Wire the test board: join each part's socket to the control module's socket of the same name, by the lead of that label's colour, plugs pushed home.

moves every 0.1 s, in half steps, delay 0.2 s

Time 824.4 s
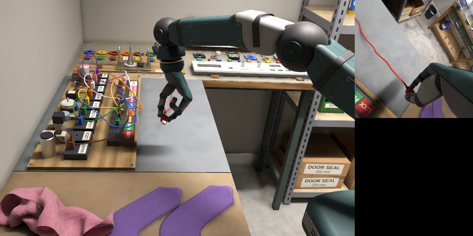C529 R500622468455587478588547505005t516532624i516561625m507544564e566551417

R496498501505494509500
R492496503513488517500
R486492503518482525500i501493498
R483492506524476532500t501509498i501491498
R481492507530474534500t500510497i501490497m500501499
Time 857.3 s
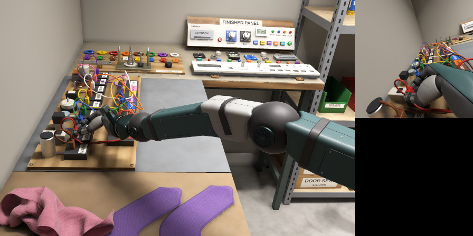C529 R437637465412547496495498600005t515533624i516560625m507545562e551582389

R499500503
R499500509
R499500513
R497498516
R497498514500502500500
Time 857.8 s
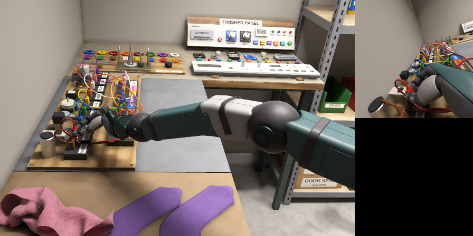C529 R437636466412547496495499600005t515533624i516560625m507545562e551583389

R497498514
R498500511
R499500509
hold
hold
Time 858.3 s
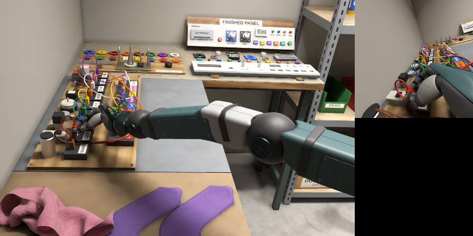C529 R436636469412547497496499600005t515533624i516560625m507545562e551589390

hold
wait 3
R500500500
R500502500
R500504500
R500504500
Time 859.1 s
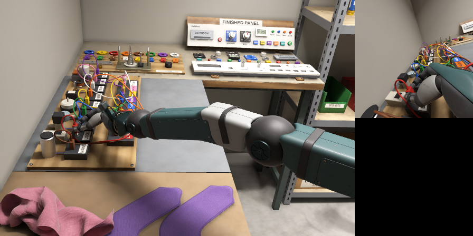C529 R436636469412547497496498600005t515533624i516560625m507545562e552590390

R500504500
R500504500
hold
R502502499499500498500
hold
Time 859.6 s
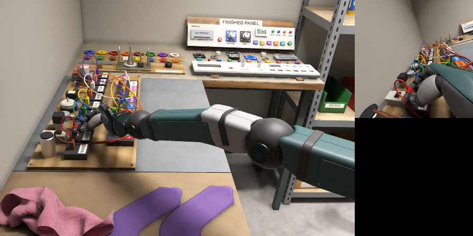C529 R436637469412547497496498600005t515533624i516560625m507545562e552591390

R503500501499500498500
R503502501
hold
R500502500
R500504500
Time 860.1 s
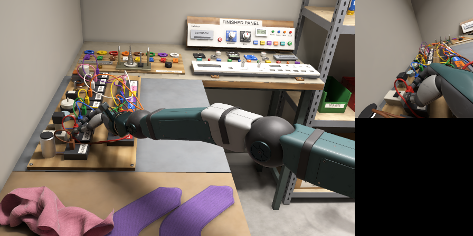C529 R436637469412548497496499600005t516533624i516560625m507545562e552590390

hold
hold
hold
hold
hold
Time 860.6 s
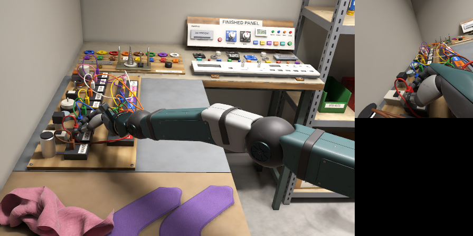C529 R436637469412548497496499600005t516533624i516560625m507545562e552591390

hold
hold
hold
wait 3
R500504500
R500506500t501515495i502485495
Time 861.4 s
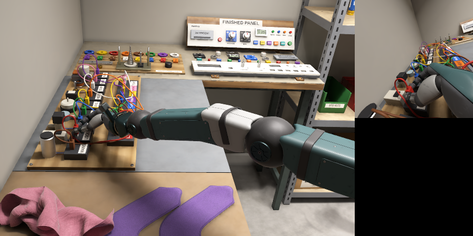C529 R436637469412548497496499600005t516533624i516560625m507545562e552591390

R501508497
hold
R500510500i502484494
R500512500
R499512498
R499512496
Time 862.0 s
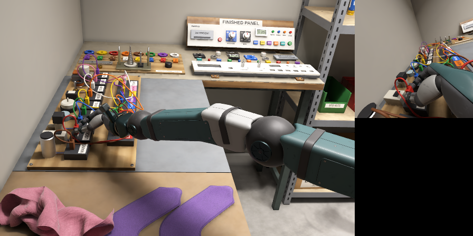C529 R437638470412548497496499600004t516533624i516560625m507545562e552591390

R499514496
R499514498
hold
hold
Rt499516494i503482493
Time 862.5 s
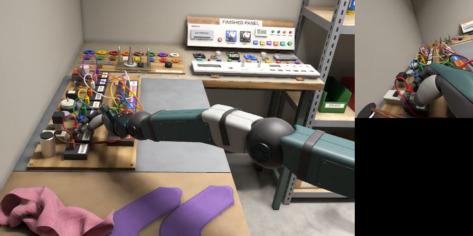C529 R437638470412547497496498600004t517533624i516560625m507545562e552591390

R500514496t499518494i503481493
R500514494
Ri504480492
hold
R501514497i503480492
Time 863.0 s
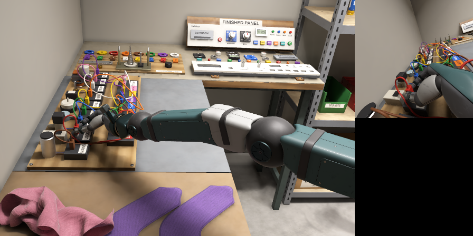C529 R437638469412547497496498600004t517534624i516561625m507545562e552591390

R499510498
R499510496
hold
R499512498
hold
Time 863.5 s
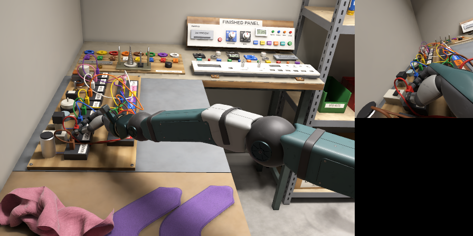C529 R437638469412547497496498600004t516533624i516560625m507545562e552590390

hold
R499504498t500514496i502485495
R500498500t500505499i501495499
R498498501499500498500t500499500i500501500
R498498501t501497500i500503500
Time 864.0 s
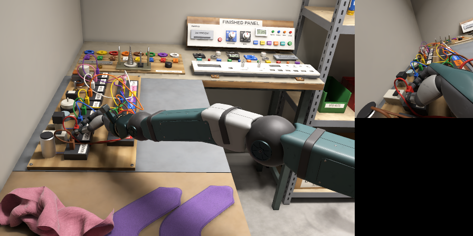C529 R437638469412548497496499600005t515532624i516560625m507545562e552590390

Rt501496500i500504500
R500498500t500497500
R500490500m500500502
R498480501i500502500m500499506
R498478501t500499500m499500507
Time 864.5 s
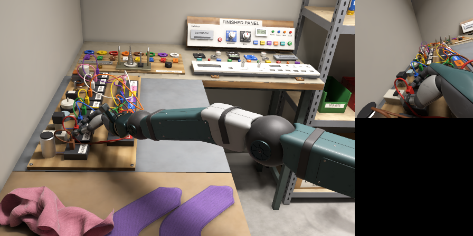C529 R437638469413548497496499600011t516528624i516565625m507545562e552590390

R498480501m500500503
R498488501m500498504
Rt499499500m500499505
hold
hold
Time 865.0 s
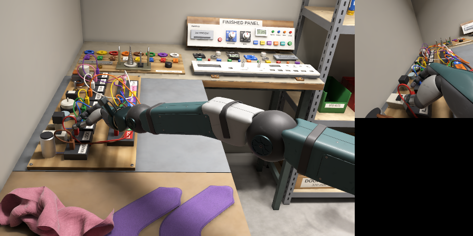C529 R436633469413548497496499600012t516527624i516567625m507542571e552587390

Rt500505500i500495500m500501502
hold
Ri500495500
Rt500504500i500495500
Rt500504500i500495500
